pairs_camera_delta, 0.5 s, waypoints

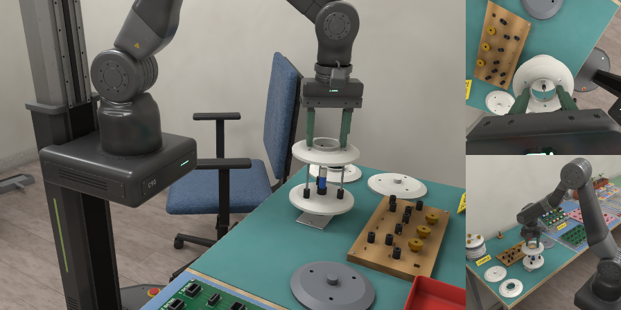R 186 -30 870, -1 92 39, -100 -2 2, 55. Base. Camera 480, 0 -92 -39

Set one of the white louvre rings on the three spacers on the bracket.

position x=+0 y=+27 z=+11 rotation rx=+0.0 ry=+0.4 rz=-0.2 grip=-6 | base forward=+0 left=+0 turn_left=+0.0
